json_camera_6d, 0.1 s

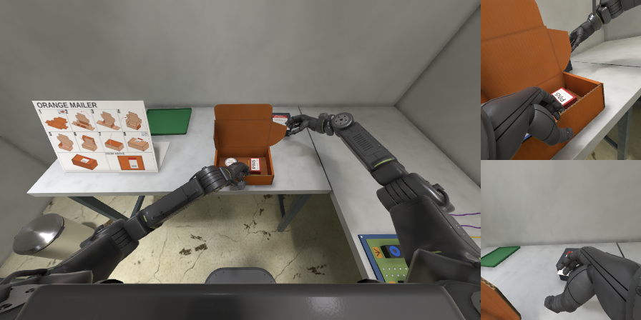R 213 -139 698, -81 37 46, -1 -79 62, 48, tips 13 9 104, 18 70 105, 3 69 105, -10 70 102, -23 72 91. L 24 71 635, 43 54 73, -23 84 -49, 22, tips 13 -22 105, 18 -56 105, 3 -57 105, -10 -57 102, -23 -59 92. Base. Head 0 52. Camera 1450, 0 -62 -79
{"right": {"position": [0.213, -0.139, 0.698], "rotation": [-0.590, -0.493, -0.640, -0.013, -0.786, 0.618], "gripper": 0.048, "thumb": [0.013, 0.009, 0.104], "index": [0.018, 0.070, 0.105], "middle": [0.003, 0.069, 0.105], "ring": [-0.010, 0.070, 0.102], "little": [-0.023, 0.072, 0.091]}, "left": {"position": [0.024, 0.071, 0.635], "rotation": [0.873, -0.044, -0.486, -0.228, 0.843, -0.487], "gripper": 0.022, "thumb": [0.013, -0.022, 0.105], "index": [0.018, -0.056, 0.105], "middle": [0.003, -0.057, 0.105], "ring": [-0.010, -0.057, 0.102], "little": [-0.023, -0.059, 0.092]}, "base": [0.000, 0.000, 0.000], "head": [-0.001, 0.900]}

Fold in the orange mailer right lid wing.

{"right": {"position": [0.212, -0.139, 0.697], "rotation": [-0.589, -0.493, -0.640, -0.013, -0.786, 0.618], "gripper": 0.048, "thumb": [0.013, 0.009, 0.104], "index": [0.018, 0.070, 0.105], "middle": [0.003, 0.070, 0.105], "ring": [-0.010, 0.070, 0.102], "little": [-0.023, 0.072, 0.091]}, "left": {"position": [0.023, 0.071, 0.634], "rotation": [0.873, -0.044, -0.485, -0.228, 0.843, -0.487], "gripper": 0.022, "thumb": [0.013, -0.022, 0.105], "index": [0.018, -0.057, 0.105], "middle": [0.003, -0.057, 0.105], "ring": [-0.010, -0.057, 0.102], "little": [-0.023, -0.059, 0.091]}, "base": [0.000, 0.000, 0.000], "head": [0.000, 0.899]}
